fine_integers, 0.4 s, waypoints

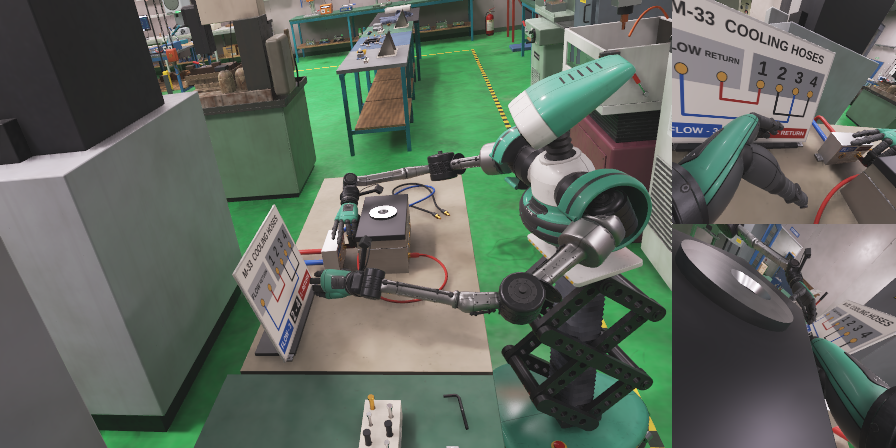R 599 -271 56, 10 34 -93, 25 90 36, 5, tips 20 32 126, 21 51 121, 7 52 122, -17 144 99, -38 124 85. L 683 0 115, -14 -82 -55, -97 22 -9, 96, tips 15 12 123, 21 -106 124, 4 -106 125, -13 -107 122, -28 -104 102. Base. Camera 733 1192 880, -5 -89 -45, -98 13 -14
59896,-27088,5560,4153,30125,5563,454,2020,3195,12599,2118,5081,12089,692,5216,12226,-1742,14426,9866,-3822,12353,8473,68336,-12,11498,13800,-18215,8456,9600,1504,1206,12306,2109,-10568,12423,398,-10621,12529,-1253,-10689,12155,-2813,-10440,10220,0,0,0

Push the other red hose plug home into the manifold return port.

61024,-27916,5180,4256,30069,5527,0,1859,5534,11799,2018,4131,11585,453,3762,11362,-1799,14723,9499,-3798,12375,8465,68498,-85,11375,13809,-18207,8434,9600,1504,1203,12307,2108,-10565,12424,398,-10619,12530,-1253,-10690,12154,-2813,-10439,10221,16,-8,0
